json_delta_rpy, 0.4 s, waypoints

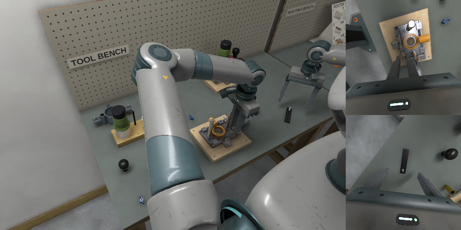R 441 -559 62, -1 0 -100, 82 58 -1, 104. L 439 -204 82, 0 0 -100, 99 -10 0, 22. Base. Camera 38 309 761, 61 -34 -71, -49 -87 0

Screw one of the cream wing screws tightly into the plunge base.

{"right": {"position": {"x": 0.2, "y": 0.1, "z": 0.1}}, "left": {"position": {"x": 3.2, "y": 0.2, "z": -7.5}, "rotation": {"roll": 0.0, "pitch": 0.0, "yaw": 19.3}}}
